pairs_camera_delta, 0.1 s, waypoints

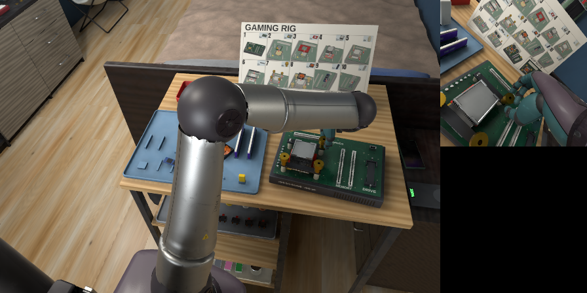R 293 -19 890, 9 67 73, 10 -74 66, 19, tips 16 27 123, 21 72 126, 5 50 116, -10 42 58, -22 41 53. Base. Camera 774, -8 -68 -73

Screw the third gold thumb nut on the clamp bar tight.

position x=-6 y=-1 z=+5 rotation rx=-0.1 ry=-0.9 rz=-0.6 grip=+17 thumb thumb_x=+0 thumb_y=-5 thumb_z=+0 index index_x=+2 index_y=-1 index_z=+0 middle middle_x=+2 middle_y=+26 middle_z=+9 ring ring_x=+0 ring_y=-1 ring_z=+3 little little_x=+1 little_y=-1 little_z=+3 | base forward=+0 left=+0 turn_left=+0.0
